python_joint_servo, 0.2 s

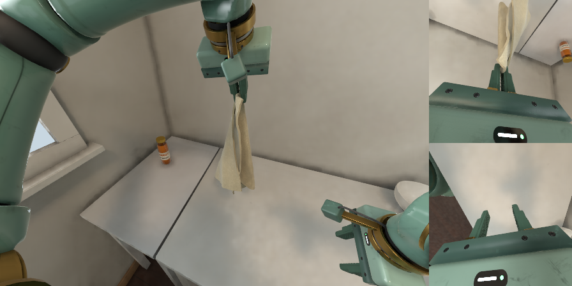R joints 102 53 -90 142 113 -110 33, 383 -186 202, 24 0 -97, 97 1 24, 50. L joints 138 32 -88 106 133 -109 -64, 493 98 465, 52 -7 -85, -6 99 -12, 4. Torso joints 272. Base. Head 22 36. Camera 175 33 568, 75 30 -59, 37 -93 0
right.servo_j([1.775, 0.924, -1.563, 2.470, 1.970, -1.913, 0.580])
right.gripper.move(0.050)
left.servo_j([2.403, 0.558, -1.528, 1.850, 2.316, -1.910, -1.116])
left.gripper.move(0.004)
torso.move(0.272)
base.move(0.000, 0.000, 0.000)
head.move(0.382, 0.629)

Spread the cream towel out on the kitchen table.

right.servo_j([1.773, 0.922, -1.580, 2.444, 1.962, -1.888, 0.549])
left.servo_j([2.356, 0.552, -1.507, 1.827, 2.300, -1.926, -1.133])
left.gripper.move(0.000)
torso.move(0.295)
head.move(0.381, 0.631)
